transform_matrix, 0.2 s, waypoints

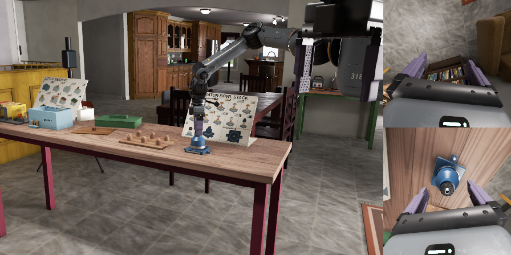R 152 -765 107, 0 0 -100, 50 86 0, 94. L 623 150 435, 0 0 -100, 0 100 0, 94. Base. Camera 1077 401 487, -59 -77 -24, -80 60 2
right matrix: -0.864 0.504 -0.002 0.152 0.504 0.864 -0.001 -0.765 0.001 -0.002 -1.000 0.107; gripper: 0.094
left matrix: -1.000 0.000 0.000 0.623 0.000 1.000 0.000 0.150 0.000 0.000 -1.000 0.435; gripper: 0.094
base: 0.000 0.000 0.000

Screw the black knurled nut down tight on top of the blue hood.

right matrix: -0.864 0.503 -0.002 0.153 0.503 0.864 -0.001 -0.764 0.001 -0.002 -1.000 0.107
